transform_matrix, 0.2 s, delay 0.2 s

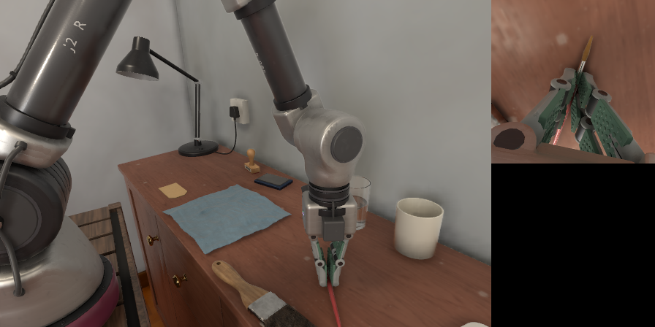R 688 -172 818, 0 0 -100, 87 -49 0, 7. Camera 385 -529 1208, 38 85 -36, 90 -44 -8
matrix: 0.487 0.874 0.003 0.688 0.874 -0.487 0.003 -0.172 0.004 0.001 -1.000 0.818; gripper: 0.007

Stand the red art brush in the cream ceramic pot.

matrix: 0.483 0.876 0.021 0.689 0.875 -0.483 0.022 -0.171 0.030 0.008 -1.000 0.839; gripper: 0.000
